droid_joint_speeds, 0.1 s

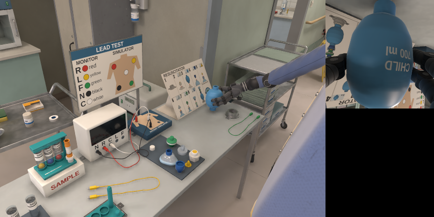R joints 76 72 -122 72 17 35 -13, 834 -676 107, 68 57 -46, -66 75 -5, 87, tips 0 -56 177, 15 55 179, -15 52 178. Torso joints 810. Base. Camera 31 584 862, 61 -61 -50, -69 -72 2

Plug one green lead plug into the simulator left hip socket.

[-0.05, -0.03, 0.02, -0.04, 0.04, 0.01, 0.02, 0.53, 0.000, 0.000, 0.000, 0.000, 0.000, 0.000, 0.000, 0.000, 0.000, 0.000, 0.000, 0.000, 0.00]
